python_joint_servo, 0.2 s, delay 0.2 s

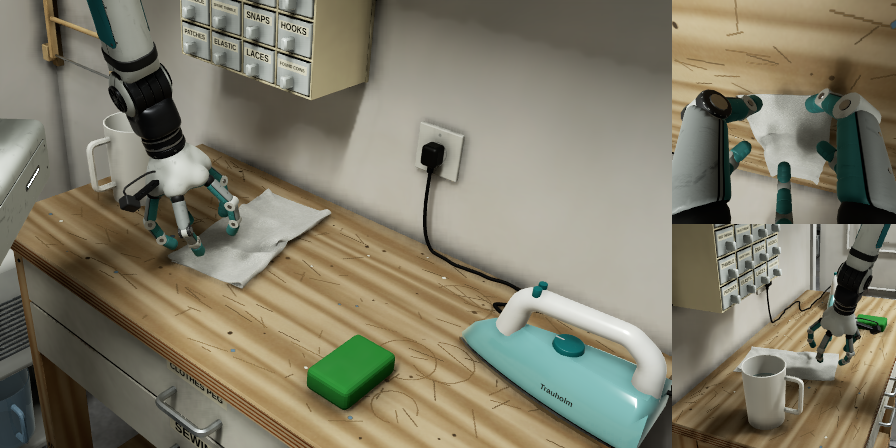R joints -63 40 121 -65 16 39, 330 400 72, 31 7 -95, 5 99 9, 86, tips 0 -52 146, 49 -16 147, 30 41 147, -30 41 147, -48 -16 147. Torso joints 847. Camera 412 -636 676, 11 86 -49, 99 -9 7
arm.servo_j([-1.103, 0.695, 2.113, -1.127, 0.276, 0.679])
arm.gripper.move(0.086)
arm.move_thumb(0.000, -0.052, 0.146)
arm.move_index(0.049, -0.016, 0.147)
arm.move_middle(0.030, 0.041, 0.147)
arm.move_ring(-0.030, 0.041, 0.147)
arm.move_little(-0.048, -0.016, 0.147)
torso.move(0.847)

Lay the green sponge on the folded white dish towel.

arm.servo_j([-0.902, 0.611, 2.189, -0.915, 0.194, 0.123])
arm.gripper.move(0.121)
arm.move_thumb(0.000, -0.070, 0.147)
arm.move_index(0.066, -0.021, 0.147)
arm.move_middle(0.041, 0.056, 0.147)
arm.move_ring(-0.041, 0.056, 0.147)
arm.move_little(-0.066, -0.021, 0.147)
